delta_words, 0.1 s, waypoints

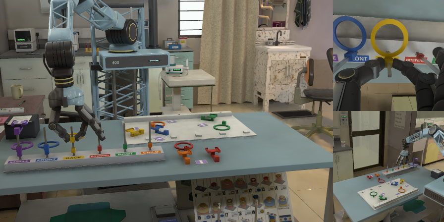R -324 419 1205, 4 100 5, 98 -5 17, 9, tips 0 -17 174, 30 96 176, 0 15 177, -30 100 175. Base. Camera 524, 0 27 96, 100 1 0

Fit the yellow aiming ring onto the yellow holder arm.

R down 18 tipaway 0 close 9t500520491i500501500m500468483r500500500 B500500500
